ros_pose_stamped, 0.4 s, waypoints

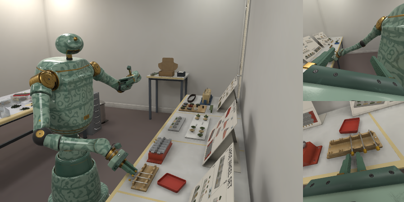R 630 -316 823, 85 0 -53, 0 -100 0, 17. L 361 107 1157, -10 -99 -7, -96 11 -25, 110. Base. Camera 1032 -1188 1469, -32 90 -28, 94 33 -1
right_pose: {position: {x: 0.6305, y: -0.3162, z: 0.8229}, orientation: {x: -0.876, y: 0.001, z: -0.483, w: 0.002}}
right_gripper: {position: 0.0168}
left_pose: {position: {x: 0.3611, y: 0.1068, z: 1.1570}, orientation: {x: 0.419, y: -0.600, z: 0.519, w: 0.443}}
left_gripper: {position: 0.1100}
base: {forward: 0.0000, left: 0.0000, turn_left: 0.000}

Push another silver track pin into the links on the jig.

right_pose: {position: {x: 0.6308, y: -0.3157, z: 0.8285}, orientation: {x: -0.876, y: 0.001, z: -0.483, w: 0.001}}
right_gripper: {position: 0.0000}
left_pose: {position: {x: 0.3614, y: 0.1067, z: 1.1569}, orientation: {x: 0.418, y: -0.600, z: 0.519, w: 0.443}}
